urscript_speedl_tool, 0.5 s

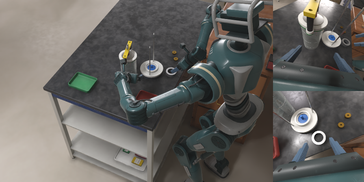R 198 1343 1332, -47 81 35, 60 0 80, 71. L -65 1294 1232, 18 62 77, 98 0 -22, 108. Base. Camera 1415, -2 76 65, 100 3 0

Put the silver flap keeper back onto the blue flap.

speedl(in_tool([0.000, 0.000, 0.000, 0.00, 0.00, 0.00]), a=5) # right
rq_move(90) # right
speedl(in_tool([-0.005, -0.090, 0.001, -0.27, 0.93, 0.13]), a=5) # left
rq_move(0) # left
set_base([0.000, 0.000, 0.000])
